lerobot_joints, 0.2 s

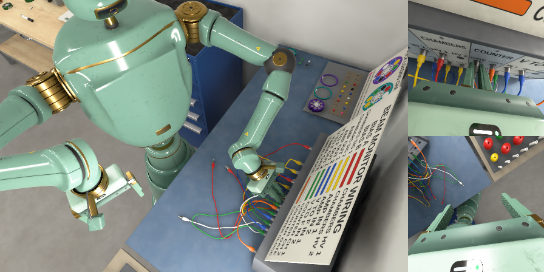R joints 120 48 -100 109 -109 115 -159, 418 -224 406, 0 0 -100, 0 -100 0, 110. L joints 86 27 -118 93 59 -82 -44, 563 192 132, 61 25 -75, 37 -93 -1, 10. Torso joints 430. Base. Camera 750 -115 993, -52 23 -82, 55 83 -11
{"right_j1.pos": 119.5, "right_j2.pos": 48.4, "right_j3.pos": -100.3, "right_j4.pos": 108.7, "right_j5.pos": -108.6, "right_j6.pos": 114.5, "right_j7.pos": -158.6, "right_grip.pos": 100, "left_j1.pos": 85.8, "left_j2.pos": 27.0, "left_j3.pos": -118.1, "left_j4.pos": 92.9, "left_j5.pos": 58.7, "left_j6.pos": -81.8, "left_j7.pos": -43.7, "left_grip.pos": 10, "t1.pos": 430.1, "forward.pos": 0.0, "left.pos": 0.0, "turn_left.pos": 0.0}

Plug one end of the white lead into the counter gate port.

{"right_j1.pos": 119.4, "right_j2.pos": 48.2, "right_j3.pos": -100.4, "right_j4.pos": 108.3, "right_j5.pos": -108.6, "right_j6.pos": 114.5, "right_j7.pos": -158.8, "right_grip.pos": 100, "left_j1.pos": 85.7, "left_j2.pos": 26.8, "left_j3.pos": -118.2, "left_j4.pos": 91.6, "left_j5.pos": 57.8, "left_j6.pos": -81.1, "left_j7.pos": -44.3, "left_grip.pos": 0, "t1.pos": 430.1, "forward.pos": 0.2, "left.pos": 0.1, "turn_left.pos": 0.0}
